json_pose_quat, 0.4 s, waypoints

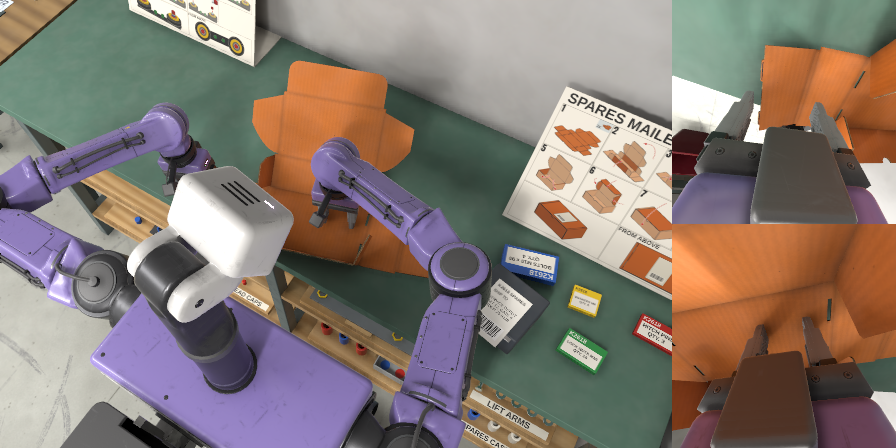R 482 114 15, 0 0 -100, 29 -96 0, 50. L 375 391 53, 4 -11 -99, 29 -95 12, 80. Base. Camera -56 -247 1131, 41 28 -87, 52 -85 -3
{"right": {"position": [0.482, 0.114, 0.015], "rotation": [0.000, -0.989, -0.147, -0.002], "gripper": 0.050}, "left": {"position": [0.375, 0.391, 0.053], "rotation": [0.059, 0.988, 0.145, 0.012], "gripper": 0.080}, "base": [0.000, 0.000, 0.000]}

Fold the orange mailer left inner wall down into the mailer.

{"right": {"position": [0.482, 0.114, 0.005], "rotation": [0.001, -0.989, -0.147, 0.000]}, "left": {"position": [0.379, 0.381, 0.030], "rotation": [0.060, 0.988, 0.145, 0.011]}, "base": [0.000, 0.000, 0.001]}
